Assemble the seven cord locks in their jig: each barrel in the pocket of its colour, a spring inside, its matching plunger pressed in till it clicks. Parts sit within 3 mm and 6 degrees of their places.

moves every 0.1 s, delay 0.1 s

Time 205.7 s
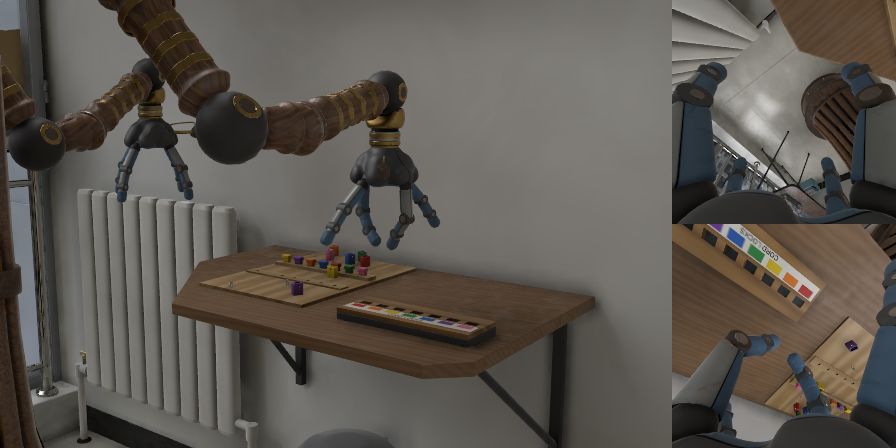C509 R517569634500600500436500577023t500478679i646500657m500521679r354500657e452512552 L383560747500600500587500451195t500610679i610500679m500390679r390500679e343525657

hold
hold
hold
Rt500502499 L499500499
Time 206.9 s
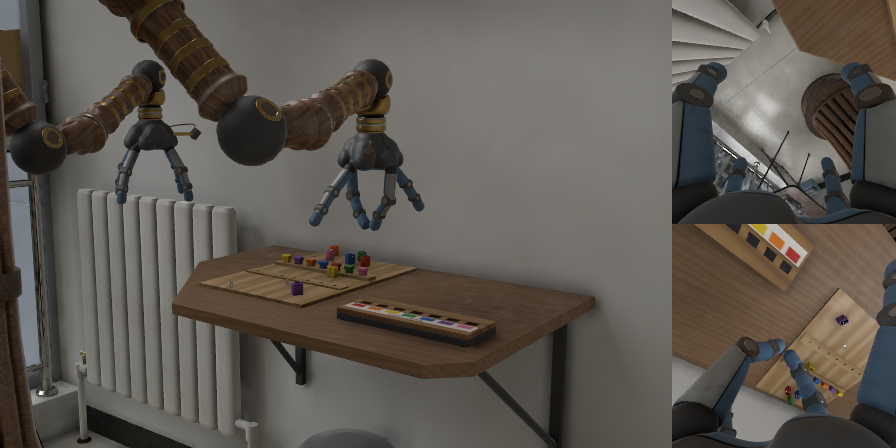C509 R510563656499600500434500575001t500490679i646500657m500511680r354500657e461512566 L382560747500600500587500451195t500610679i610500679m500390679r390500679e343526657

R481500548501496499500t500502499i500500501m500496498r500500501
R480501548501496499500t500503498i498500502m500495497r502500502
R480503548501496500500i495500504m500495498r505500504
R481506548501496500500i493500506r507500506
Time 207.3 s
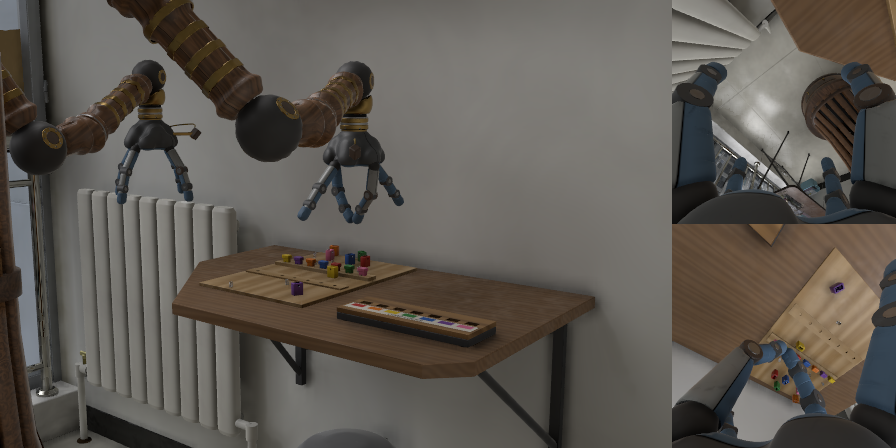C509 R503563675500600500431500572000t500492679i645500659m500508679r355500659e465512577 L382560747500600500587500451195t500610679i610500679m500390679r390500679e343526657

R481509548501496499500i494500505r506500505e510495538
R481512547501497499500
R482516545501497500500i497500502r503500502
R483521543501497500500
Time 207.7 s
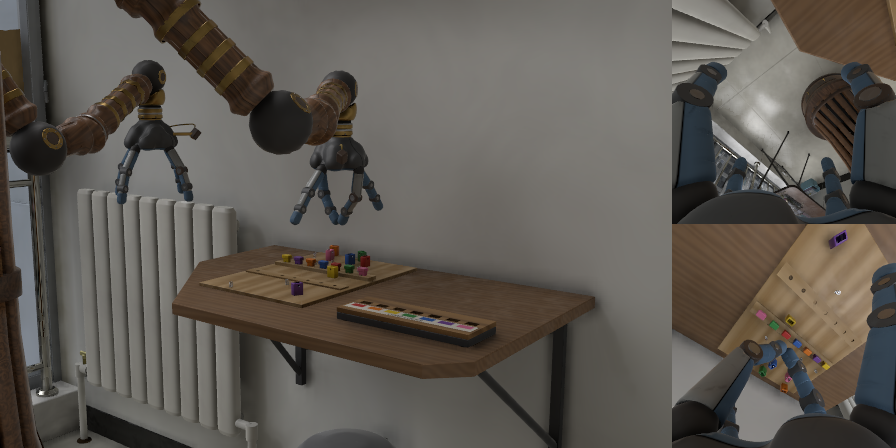C509 R496569696500600500427500568000t500492679i638500664m500508679r362500664e469510594 L382560747500600500587500451195t500610679i610500679m500390679r390500679e343526657

R485525537501497499500
R487528530501497499500
R491527519501497499500
R495524510
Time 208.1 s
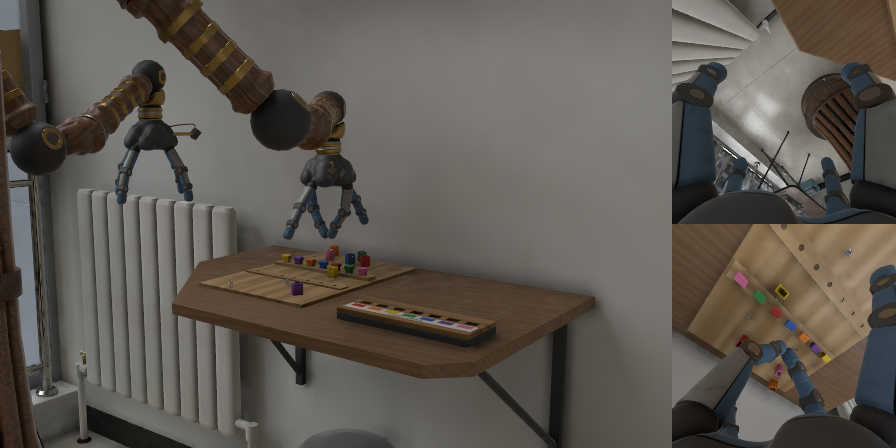C509 R490580711500600499424500565000t500492679i637500665m500508679r363500665e468510609 L382560747500600500587500451195t500610679i610500679m500390679r390500679e343526657

R498518503t500502499m500497498
R499511500
R499504499501499500500
hold
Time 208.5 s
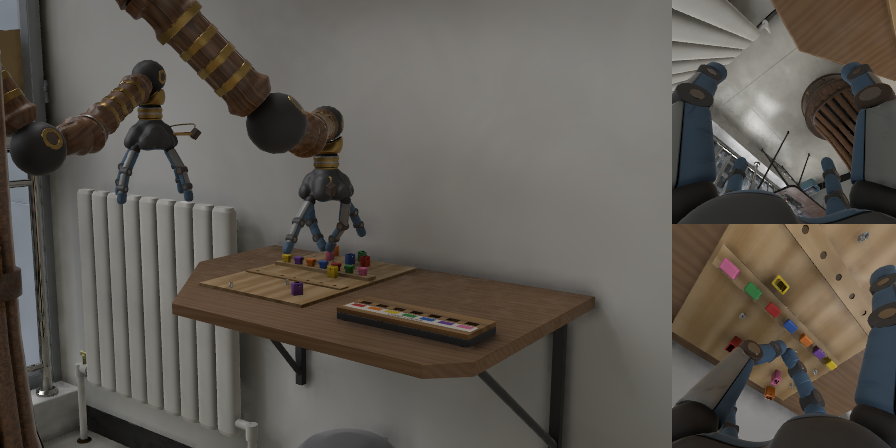C509 R490587713500600500423500564000t500492679i637500665m500508679r363500665e466511612 L382560747500600500587500451195t500610679i610500679m500390679r390500679e343526657

hold
hold
hold
R499499500
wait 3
R499504500
R498509501
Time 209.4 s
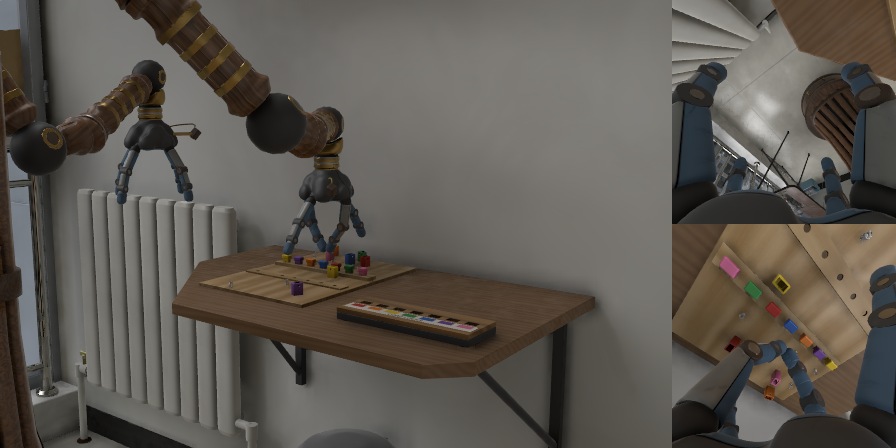C509 R490587713500600500423500563000t500492679i637500665m500508679r363500665e466511612 L382560747500600500587500451195t500610679i610500679m500390679r390500679e343526657

R497513501
R498514501
R498514500e499500504
R498511499e500499503
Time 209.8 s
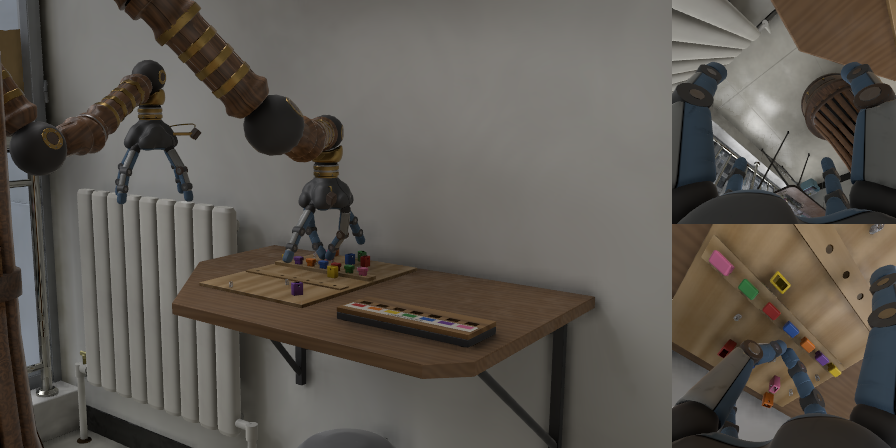C509 R490593714500600500423500563000t500492679i637500665m500508679r363500665e464512613 L382560747500600500587500451195t500610679i610500679m500390679r390500679e343526657

R499507499
R499503499
R498500498
R496499497
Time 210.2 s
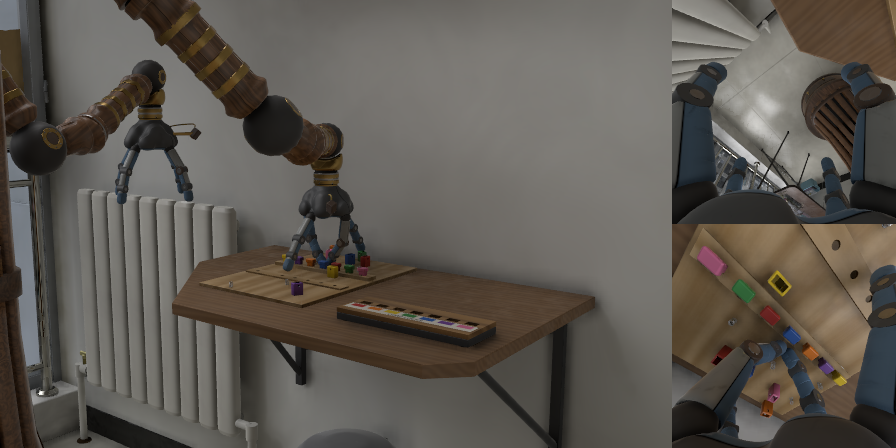C509 R490597714500600500423500563000t500492679i637500665m500508679r363500665e464513613 L382560747500600500587500451195t500610679i610500679m500390679r390500679e343526657

R495499495
R494498493
R493498491500501500500
R491499491
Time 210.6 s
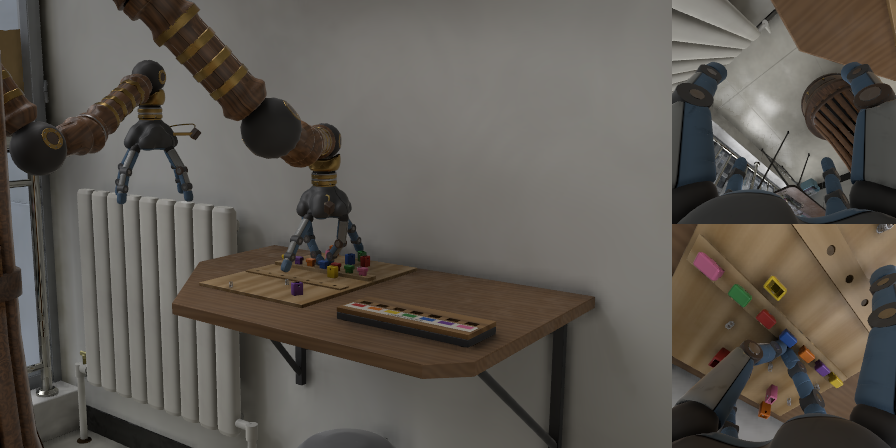C509 R488597712500600500423500563000t500492679i637500665m499508679r363500665e463514611 L382560747500600500587500451195t500610679i610500679m500390679r390500679e343526657

R491500490
R491500491t500503499m501496498
R492500491
R493500492
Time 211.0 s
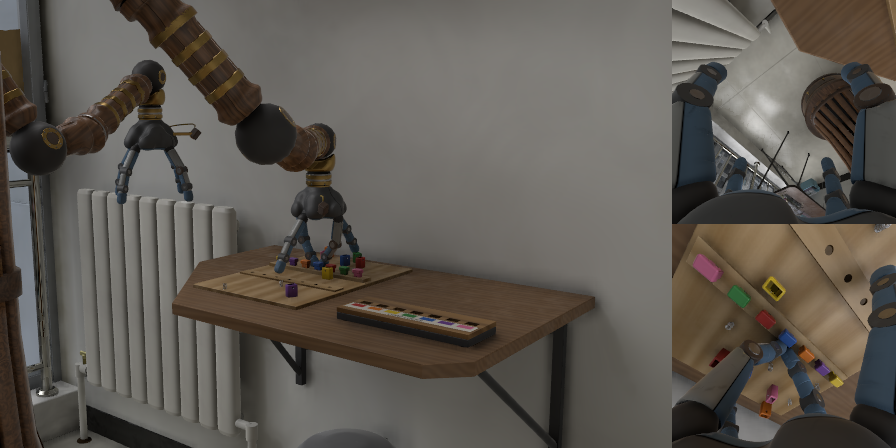C509 R485597708500600500423500564000t500492679i637500665m499508679r363500665e461517606 L382560747500600500587500451195t500610679i610500679m500390679r390500679e343526657

R494500493
R495500495
R497498498
R499496500
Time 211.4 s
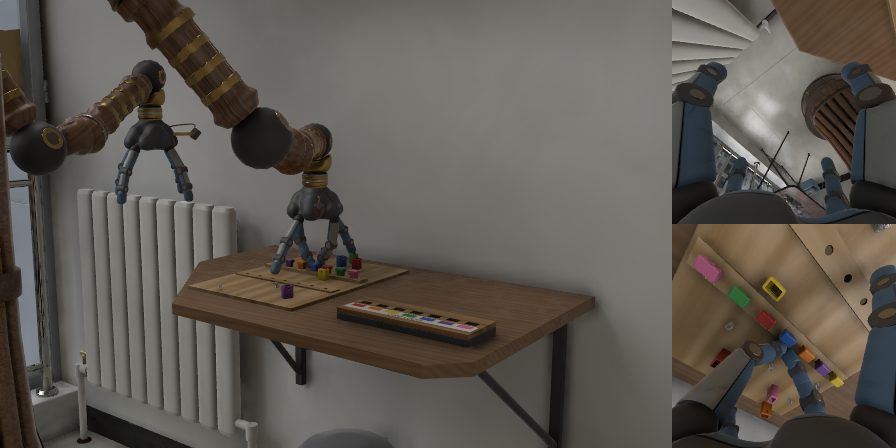C509 R483597706500600500423500564000t500492679i637500665m500508679r363500665e460518604 L382560747500600500587500451195t500610679i610500679m500390679r390500679e343526657

R500490501
R500485501
R499484500
R499485500
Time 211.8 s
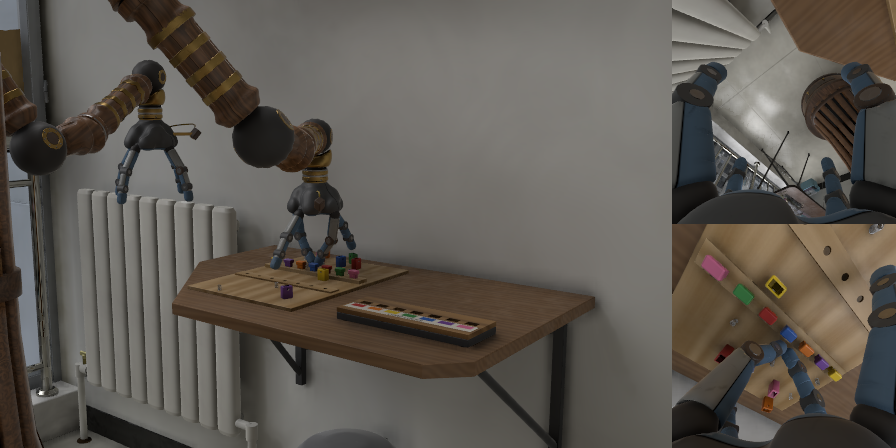C509 R483593706500600500423500564000t500492679i637500665m500508679r363500665e461517604 L382560747500600500587500451195t500610679i610500679m500390679r390500679e343526657

R499491500
R499496499
hold
hold
R499499500
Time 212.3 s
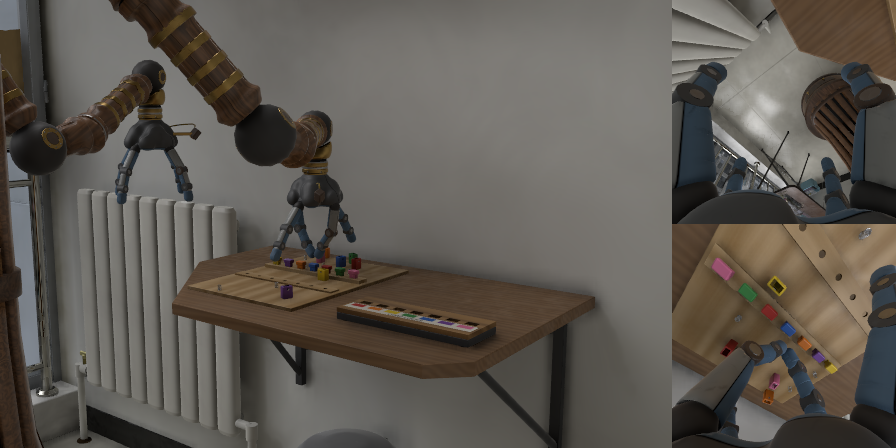C509 R483589706500600500423500564000t500492679i637500665m500508679r363500665e461516604 L382560747500600500587500451195t500610679i610500679m500390679r390500679e343526657

hold
R499498500m500496498
R499493499500501500500t500498499i502500499m500500499r498500499
R500488499500504500500t500491500i506500495m500508500r494500495
R506483505500510500500t500486500i508500493m500514500r492500493
R514481512500517500500t500488500i507500494m500514500r493500494
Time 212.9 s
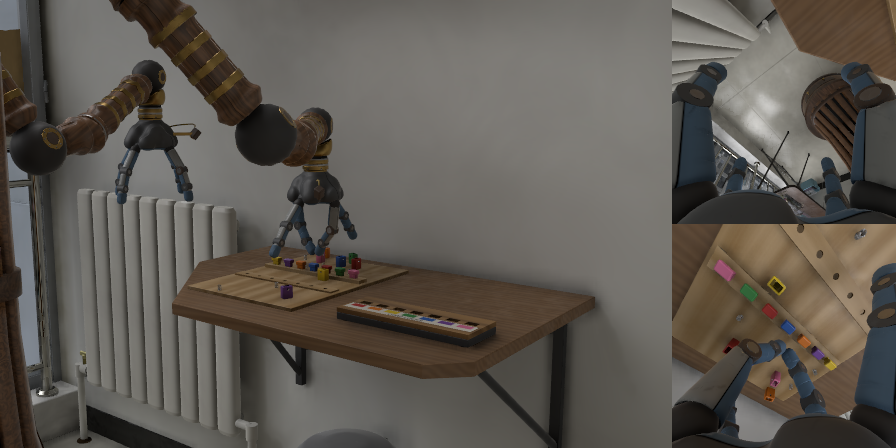C509 R484586707500600500426500568005t500487679i640500662m500512679r360500662e462516605 L382560747500600500587500451195t500610679i610500679m500390679r390500679e343526657

R520486518500522500500
R523494520500524500500e508488526
R520502516500524499500
R515506512500522499500
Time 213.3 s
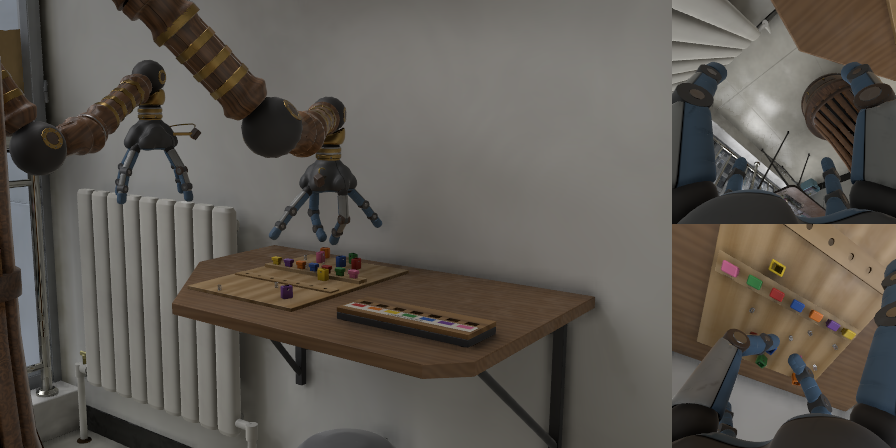C509 R492582713499600500448500586026t500477679i646500657m500523679r354500657e465512613 L382560747500600500587500451195t500610679i610500679m500390679r390500679e343526657

R509507509501516499500
R507505509501509499500
R503503506501504499500
R500501502
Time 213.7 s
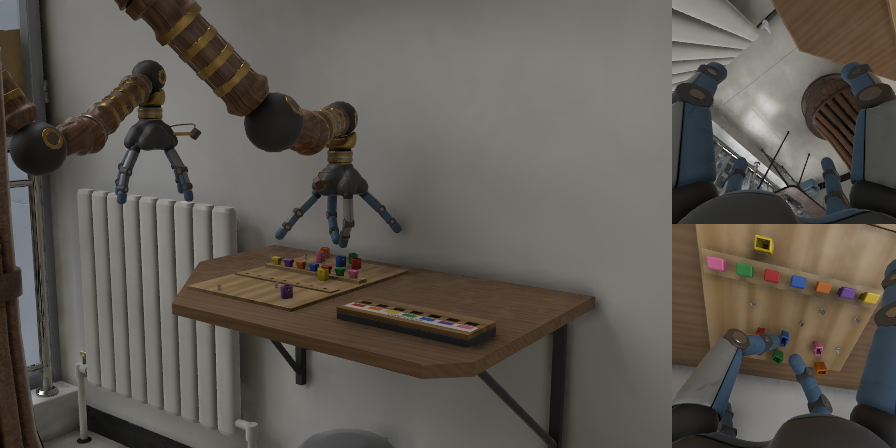C509 R498585718500600500472500596026t500477679i646500657m500523679r354500657e464511620 L382560747500600500587500451195t500610679i610500679m500390679r390500679e343526657

hold
R499499499500500500500
hold
hold
R498503499
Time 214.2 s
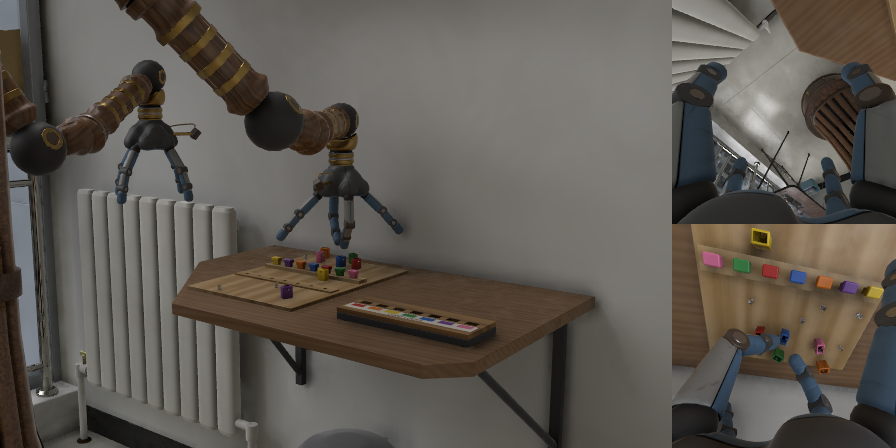C509 R499585719500600500473500596026t500477679i646500657m500523679r354500657e464511620 L382560747500600500587500451195t500610679i610500679m500390679r390500679e343526657

R498508499500501500500
R498512499
R499513499500501499500
R499513499
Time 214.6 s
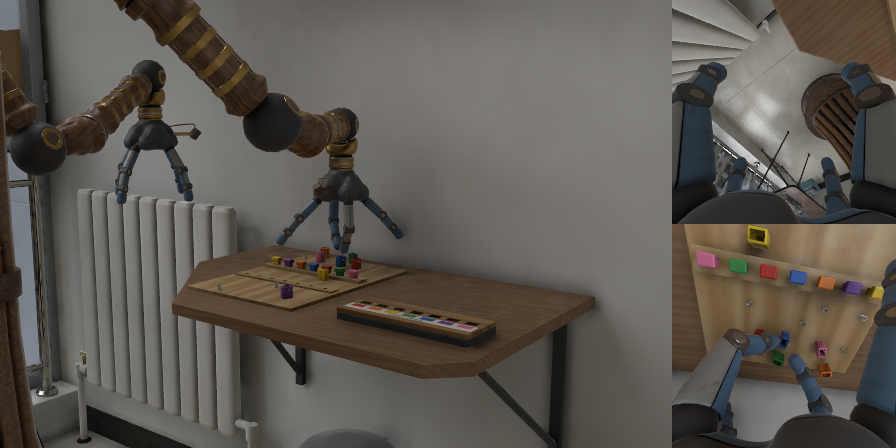C509 R498589719500600500473500596026t500477679i646500657m500523679r354500657e463511620 L382560747500600500587500451195t500610679i610500679m500390679r390500679e343526657

R498511499t500503500m500498500
R498506499t500505500m500496500
R499502499t500505500m500495500
Rt500505500m500495500
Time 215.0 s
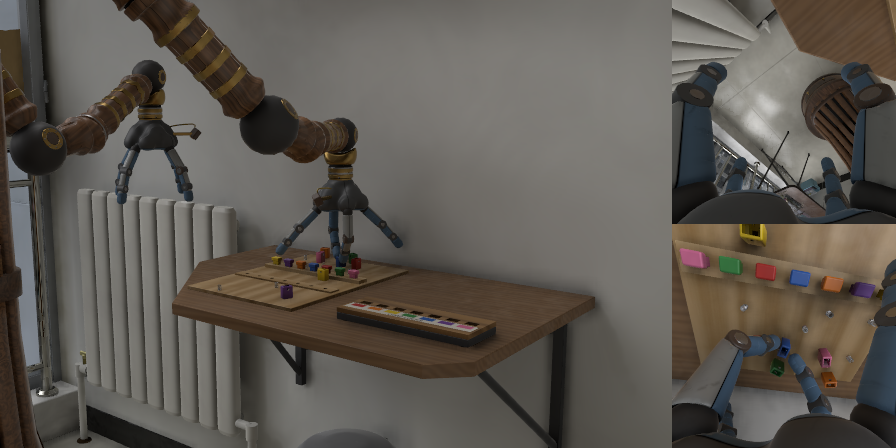C509 R498594718500600500474500597020t500481679i646500657m500521679r354500657e462513621 L382560747500600500587500451195t500610679i610500679m500390679r390500679e343526657

R499499500t500505500m500495500
Rt500505500m500495500
Rt500501499m500499499
Rt500501498i497500503m500496497r503500503
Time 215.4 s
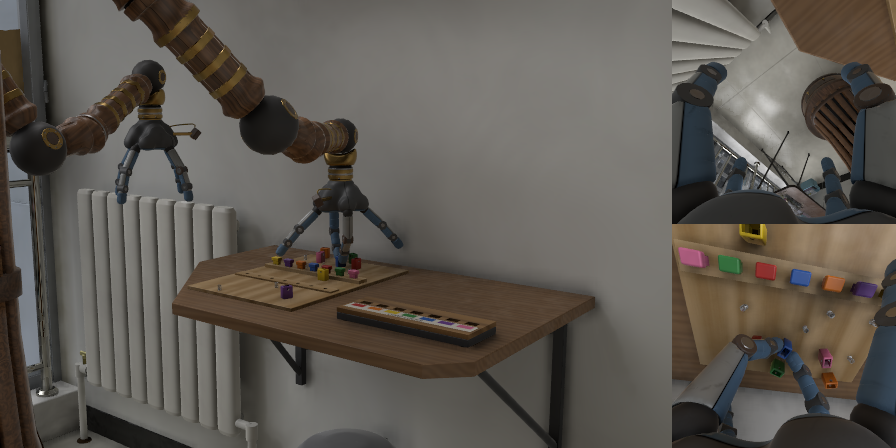C509 R498594718500600500474500597012t500485680i646500657m500518680r354500657e462513621 L382560747500600500587500451195t500610679i610500679m500390679r390500679e343526657

Ri495500505r505500505
R499498499t500504499i493500506m500495498r507500506
R498492498i496500504m500496499r504500503
R498486495
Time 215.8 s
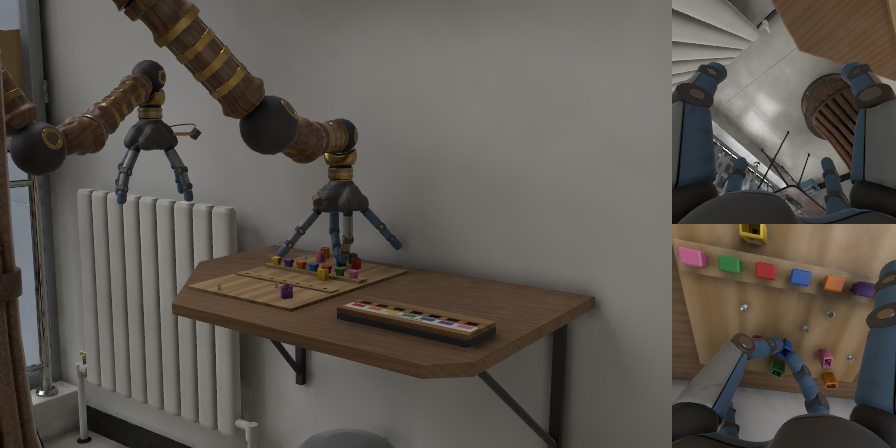C509 R499594718500600500474500597012t500485679i642500661m500517678r358500661e462513621 L382560747500600500587500451195t500610679i610500679m500390679r390500679e343526657

R502480485i498500501r503500502e506498487
R508476474500501500500i499500501
R513481462500504501500i499500501m501495498
R515491454500507501500i498500501
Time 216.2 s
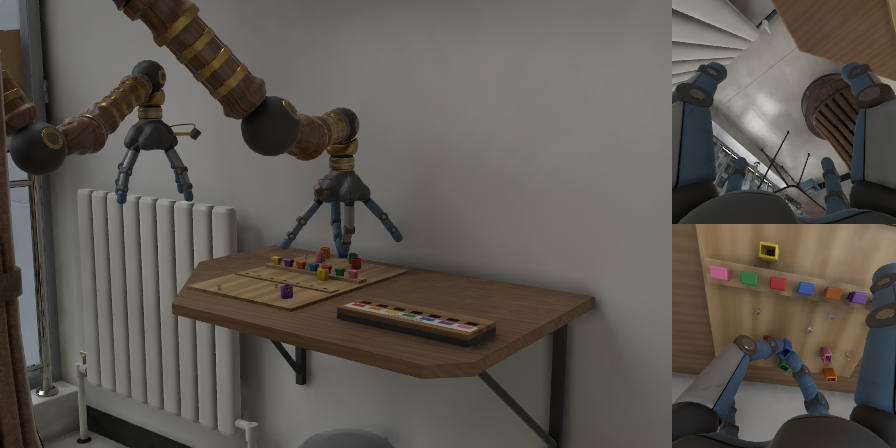C509 R501585710501600500475500597012t500486679i639500663m500517679r363500664e463514610 L382560747500600500587500451195t500610679i610500679m500390679r390500679e343526657

R516497450500510500500i501500499
R516499450499512500500i501500499
R516500450499513501500i499500501
R516500450499514500500e490508472
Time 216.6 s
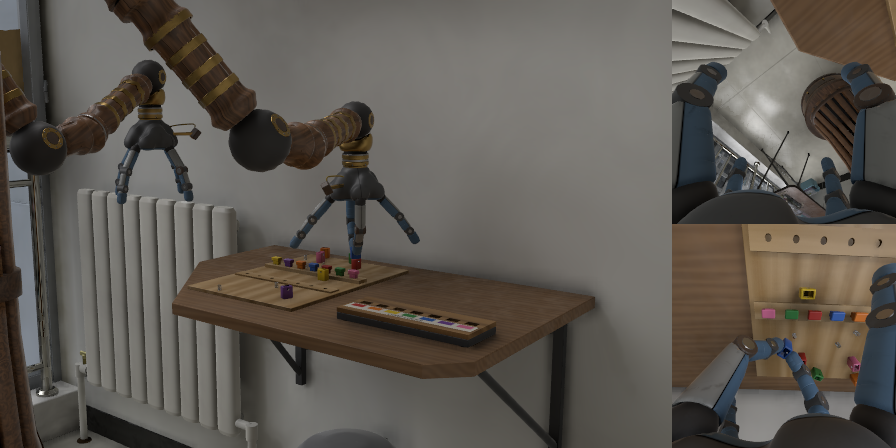C509 R508584689500600501491499600011t500486679i639500663m500517680r363500665e457520595 L382560747500600500587500451195t500610679i610500679m500390679r390500679e343526657

R517499449499516500500
R516499449499517500500i500500499
R516499449499517500500
R516500450499518500500i500500499
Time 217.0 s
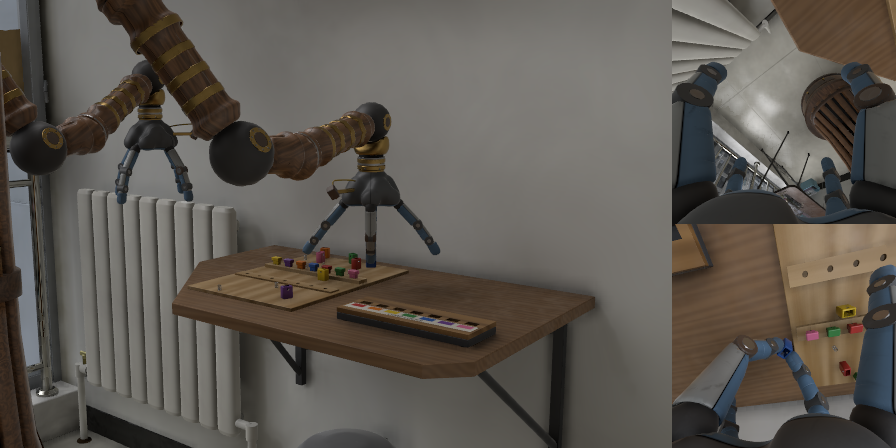C509 R515584667500600501515499599011t500486679i636500665m500517680r363500665e449525583 L382560747500600500587500451195t500610679i610500679m500390679r390500679e344526657

R516499450499518500500
R516499450499518500500e490503483
R516499449499518500500e492502484
R516499449500518500500e493501486
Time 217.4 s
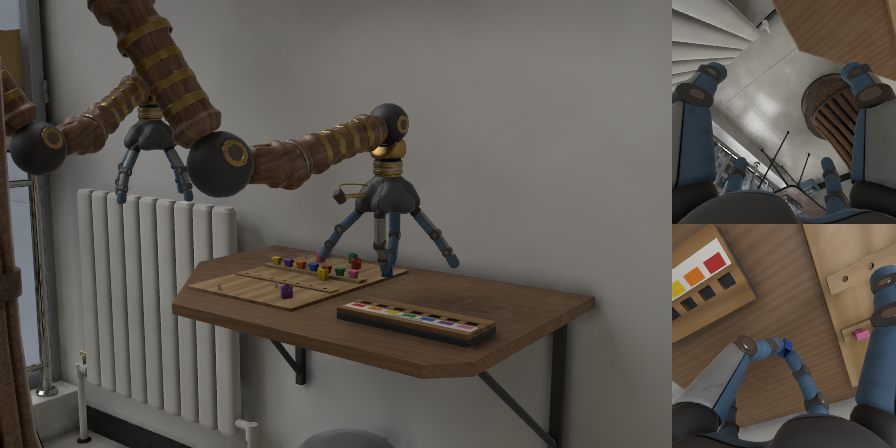C509 R521584648500600501538499592011t500486679i636500665m500517680r363500665e444527578 L382560747500600500587500451195t500610679i610500679m500390679r390500679e344526657

R516499450500517500500
R516499450499516500500
R516499450499516500500
R516499451499515500500
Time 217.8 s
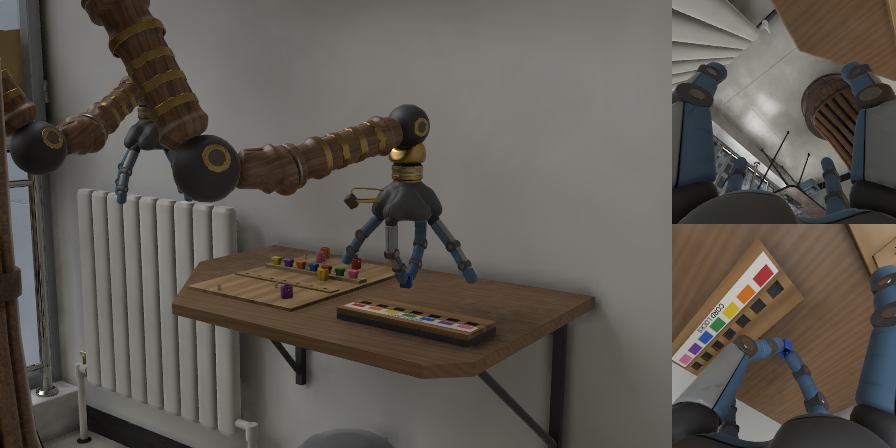C509 R529585625500600501561499579011t500486679i636500665m500517680r363500665e439528571 L382560747500600500587500451195t500610679i610500679m500390679r390500679e343526657

R515499453499513500500
R514500456500511500500e498502502
R511503464500509500500e497505510
R507506475499506500500e498504510
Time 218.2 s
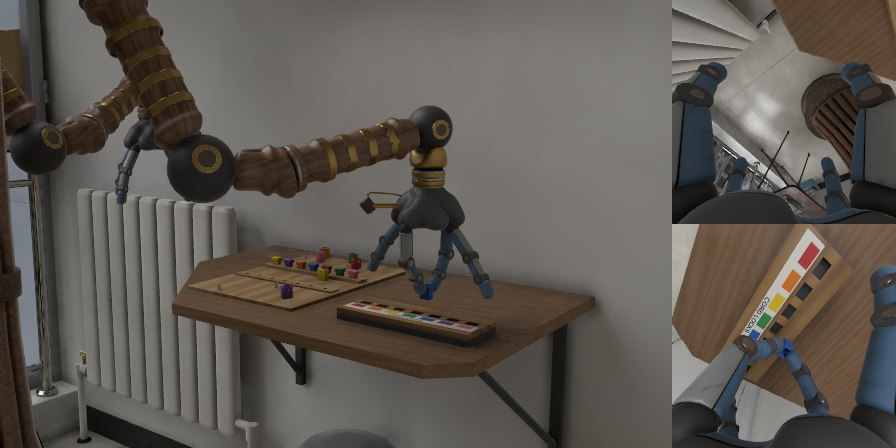C509 R536585604500600501576500565011t500486679i636500665m500517680r363500665e438528569 L382560747500600500587500451195t500610679i610500679m500390679r390500679e344526657

R503506486e499502508
R500506495e499502507
R499503499e499501506
R499500500e500501506
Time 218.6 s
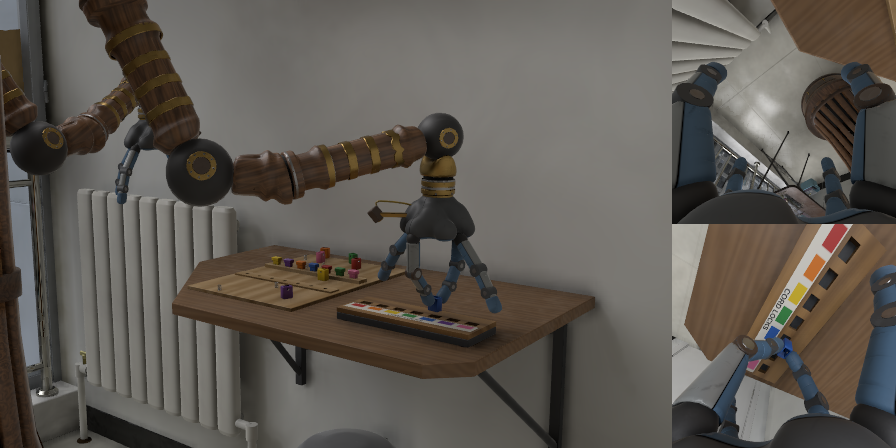C509 R538588597499600501579500561011t500486679i636500665m500517680r363500665e437529572 L382560747500600500587500451195t500610679i610500679m500390679r390500679e344526657

R499499500500500499500e500501506
Re500501506
R499499500
R499500500
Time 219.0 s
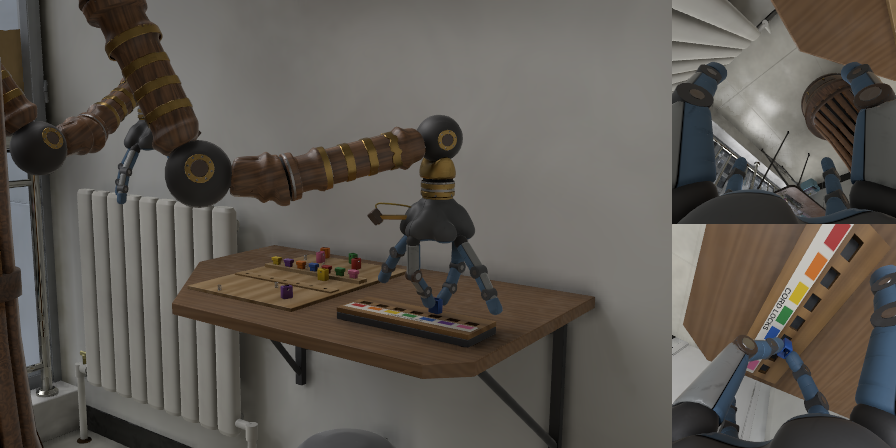C509 R538588597500600501579500561011t500486679i636500665m500517680r363500665e436530575 L382560747500600500587500451195t500610679i610500679m500390679r390500679e344526657

hold
hold
hold
R498499499500496500500
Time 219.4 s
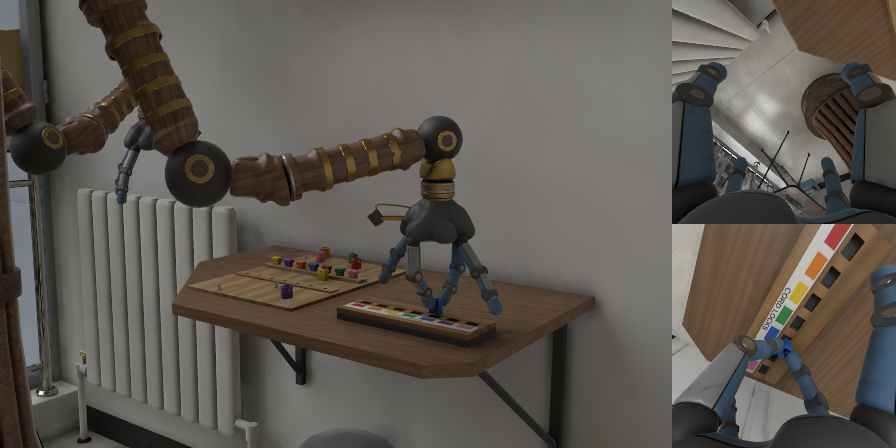C509 R538589597500600500579500561011t500486679i636500665m500517680r363500665e436530575 L382560747500600500587500451195t500610679i610500679m500390679r390500679e344526657

R497501499500492500500
R498502499500493500500
R498502500
R499502500500499500500
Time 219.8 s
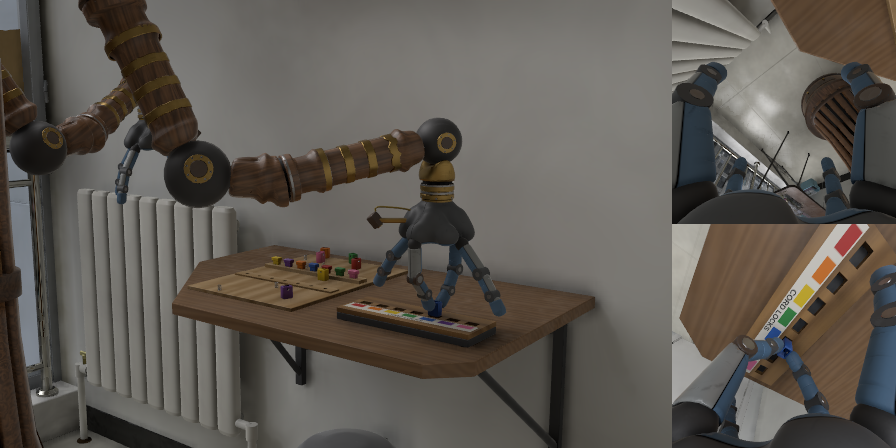C509 R537590597500600500573500568011t500486679i636500665m500517680r363500665e436530575 L382560747500600500587500451195t500610679i610500679m500390679r390500679e344526657

R499503500
hold
R498500499
hold
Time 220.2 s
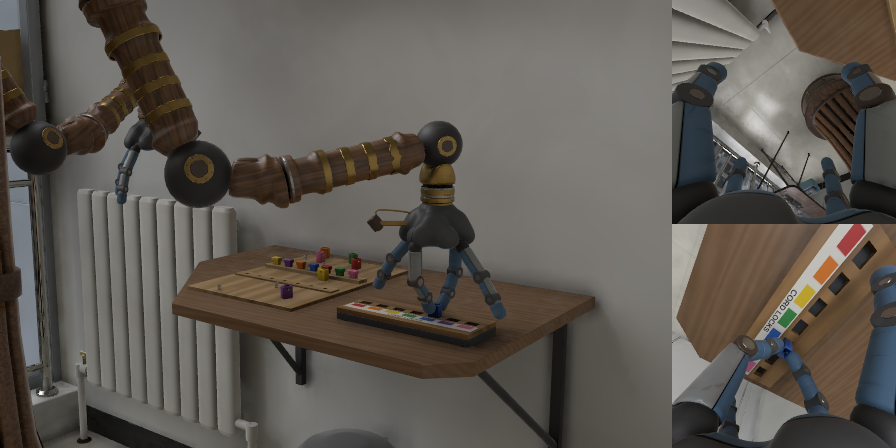C509 R538591597500600500573500568011t500486679i636500665m500517680r363500665e436530575 L382560747500600500587500451195t500610679i610500679m500390679r390500679e344526657

hold
R499499500
hold
Rt500501499m501496498
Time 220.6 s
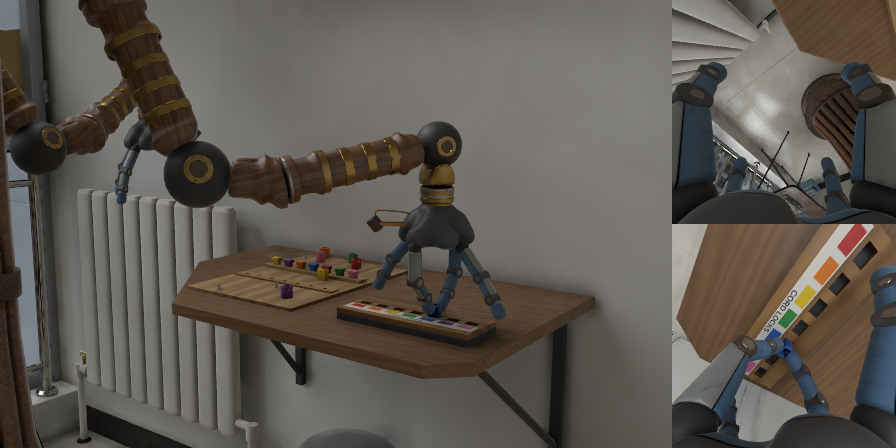C509 R537591597500600500573500568011t500486679i636500665m500517680r363500665e436530575 L382560747500600500587500451195t500610679i610500679m500390679r390500679e344526657

R498500500m500499500
R498501500t500499500m500501500
R498501499t500499500m500502500
Rt500498500m500502500
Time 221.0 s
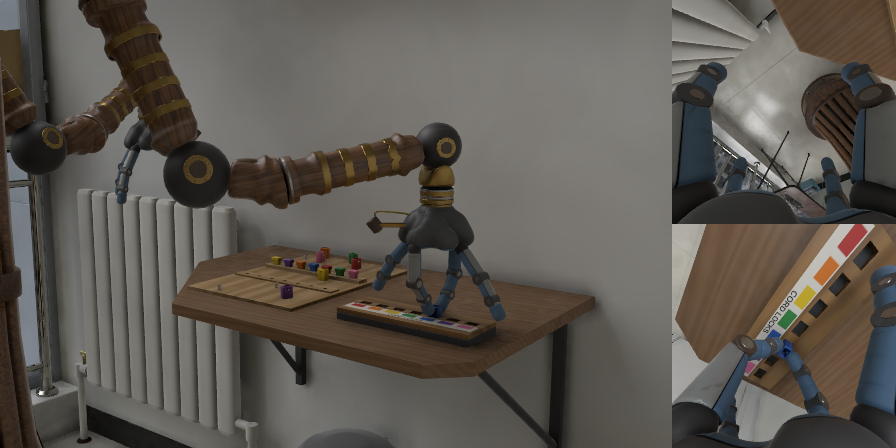C509 R537592597500600500573500568014t500484679i636500665m500518680r363500665e436531575 L382560747500600500587500451195t500610679i610500679m500390679r390500679e344526657

Rt500498500m500503500
Rt500494500i502500499m500505500r498500498
Rt500494500i506500496r495500496
R499499500i507500495r493500495
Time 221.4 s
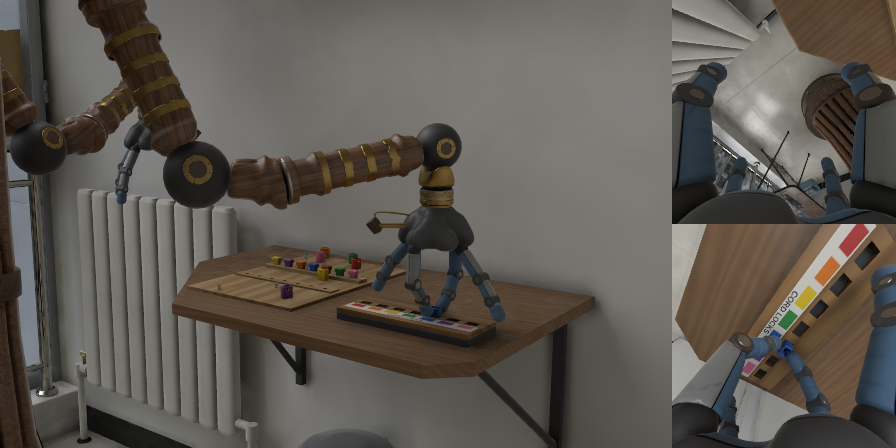C509 R537592597500600500573500568022t500480679i638500664m500522680r362500664e435531575 L382560747500600500587500451195t500610679i610500679m500390679r390500679e344526657

R499496500t500497500i506500496m500501500r494500495
R499490500t500497499i504500497m500502499r496500497
R496482505t500498500
R488475517500502500500t500499500r496500496
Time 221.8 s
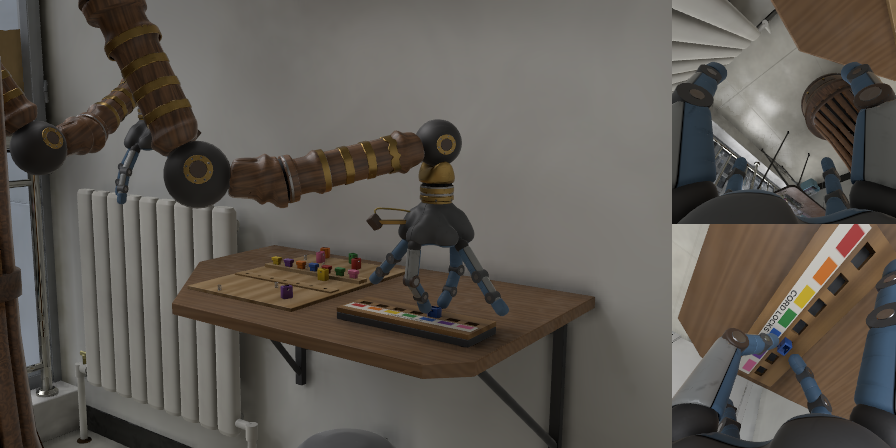C509 R537588598500600500573500568029t500475679i645500658m500524679r356500660e436531575 L383560747500600500587500451195t500610679i610500679m500390679r390500679e344526657

R480475530500506500500i501500499r498500498
R474485541500512500500r498500498
R471494547500517500500r497500497
R470498549500521500500e488507519
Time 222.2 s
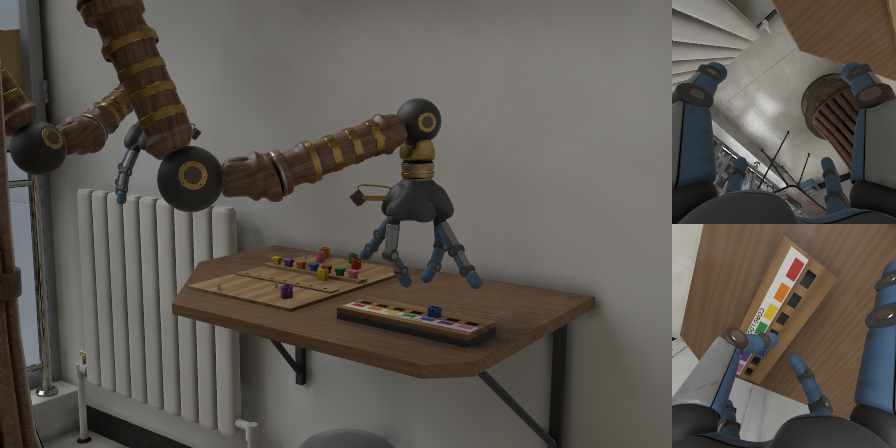C509 R529581612500600500582499558030t500475679i645500659m500525679r356500660e432533580 L382560747500600500587500451195t500610679i610500679m500390679r390500679e344526657

R470499548500523500500
R470499547500525501500
R470499548500526501500
R470499548501527500500
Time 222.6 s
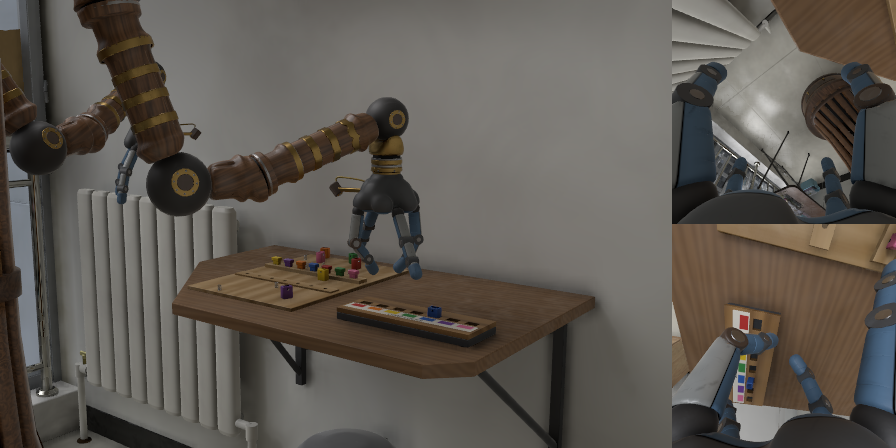C509 R515581636500600499598500520030t500475679i645500659m500525679r357500660e425537591 L382560747500600500587500451195t500610679i610500679m500390679r390500679e344526657

R470499548501528500500
R470499548500528500500
R470499548500527500500
R470499548501526500500e502499511
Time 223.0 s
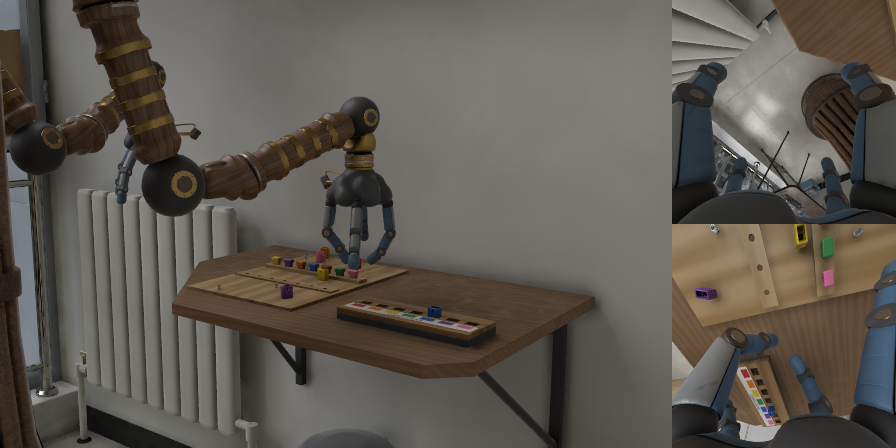C509 R505581655500600499599500483030t500475679i645500659m500525679r357500660e422538597 L382560747500600500587500451195t500610679i610500679m500390679r390500679e344526657

R471499547501525500500
R472500545501523500500
R474501542501520500500
R478503534501516500500
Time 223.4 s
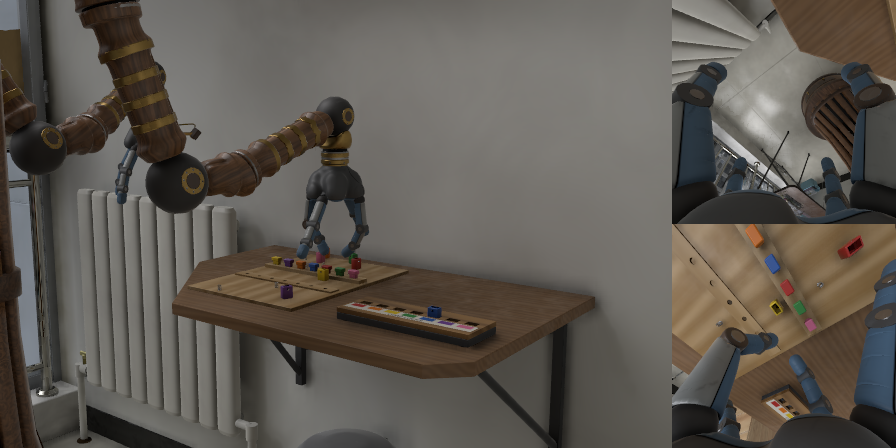C509 R492582678500600499584499446030t500475679i645500659m500525679r357500660e423537604 L382560747500600500587500451195t500610679i610500679m500390679r390500679e343526657

R484506524501512500500
R492507512
R497506503
hold
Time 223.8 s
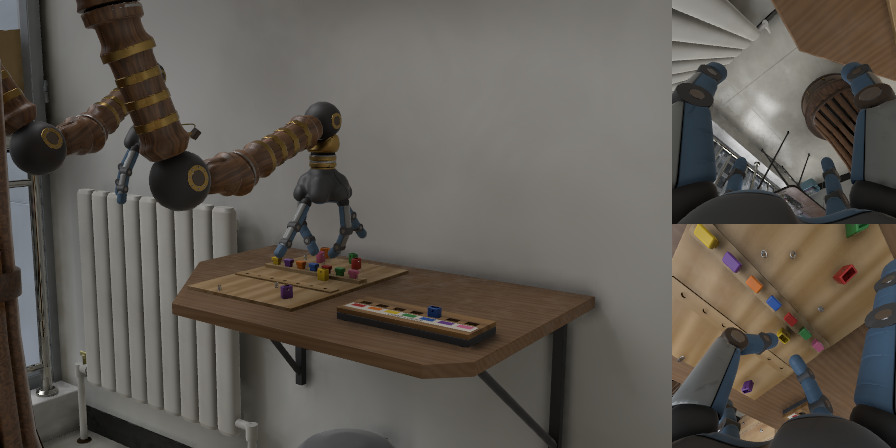C509 R488585685500600499578500437030t500475679i645500659m500525679r357500660e423537606 L382560747500600500587500451195t500610679i610500679m500390679r390500679e343526657

R499501499501500500500
hold
hold
hold
R499503500
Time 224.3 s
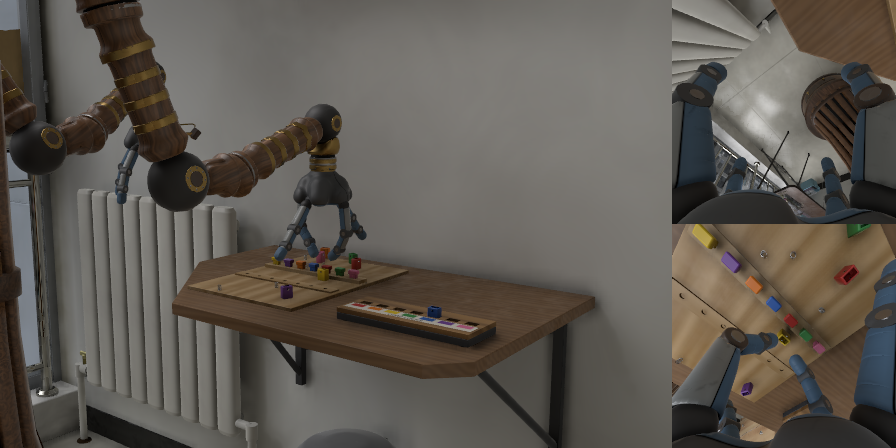C509 R488585685500600500577500437030t500475679i645500659m500525679r357500660e422537606 L382560747500600500587500451195t500610679i610500679m500390679r390500679e343526657

R498508500500499500500
R498512500
R499514500
R499513500
